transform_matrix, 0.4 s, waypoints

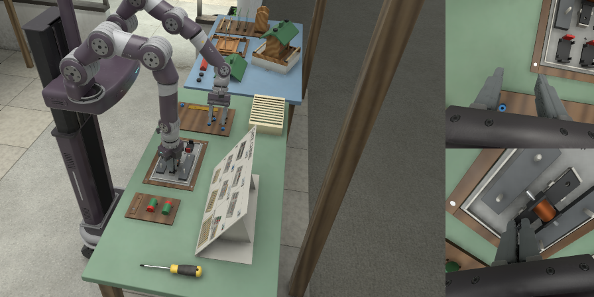R 367 -196 43, 0 -1 -100, 55 83 -1, 8. L 503 55 114, 0 -42 -91, -100 -1 0, 48. Base. Camera 701 -1195 1074, -10 74 -66, 98 17 5
right matrix: -0.834 0.551 -0.004 0.367 0.551 0.834 -0.005 -0.196 0.000 -0.007 -1.000 0.043; gripper: 0.008
left matrix: 0.010 -1.000 0.002 0.503 -0.906 -0.010 -0.424 0.055 0.424 0.003 -0.906 0.114; gripper: 0.048
base: 0.000 0.000 0.000

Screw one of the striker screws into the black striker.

right matrix: -0.834 0.551 0.007 0.366 0.551 0.834 -0.004 -0.197 -0.008 0.001 -1.000 0.039; gripper: 0.007
left matrix: 0.011 -1.000 0.002 0.503 -0.906 -0.010 -0.424 0.055 0.424 0.003 -0.906 0.114
